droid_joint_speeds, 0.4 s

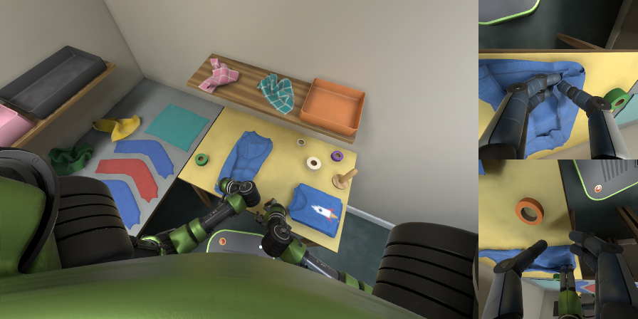R joints -62 -39 127 -51 -73 -73, 273 -75 75, 30 27 -92, -87 48 -15, 33, tips 0 -26 146, 12 24 147, -12 25 147. L joints -47 -11 102 -55 -108 -71, 359 112 34, 21 23 -95, 31 91 29, 0, tips 0 6 142, 12 -5 143, -12 -8 144. Torso joints 670. Base. Camera 94 7 876, 45 6 -89, 13 -99 0

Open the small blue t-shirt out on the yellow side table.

[0.00, 0.00, 0.00, 0.00, 0.00, 0.00, 0.74, 0.000, 0.000, 0.000, 0.000, 0.000, 0.000, 0.000, 0.000, 0.000, -0.04, 0.00, 0.00, 0.01, -0.02, 0.02, 1.00, 0.000, 0.018, 0.012, 0.000, -0.013, 0.008, 0.000, -0.013, 0.008, 0.000, 0.000, 0.000, 0.000]
